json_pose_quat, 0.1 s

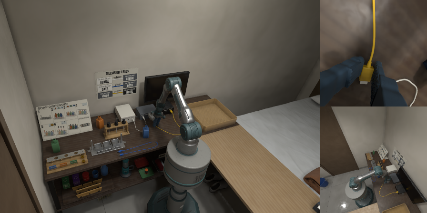R 560 -63 25, -5 21 -98, -22 95 21, 20. Base. Camera -753 919 1454, 64 -50 -59, -55 -83 10
{"arm": {"position": [0.560, -0.063, 0.025], "rotation": [0.014, 0.112, -0.988, -0.106], "gripper": 0.020}, "base": [0.000, 0.000, 0.000]}

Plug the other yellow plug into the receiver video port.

{"arm": {"position": [0.560, -0.063, 0.035], "rotation": [0.015, 0.111, -0.988, -0.106], "gripper": 0.010}}
